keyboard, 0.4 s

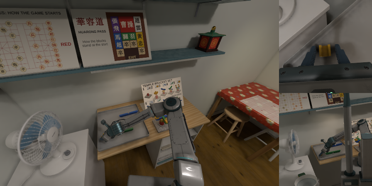R -269 721 422, -61 75 23, 35 0 94, 47. Base. Camera 745, 0 60 80, 100 0 0

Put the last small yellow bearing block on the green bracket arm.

> s1 x27
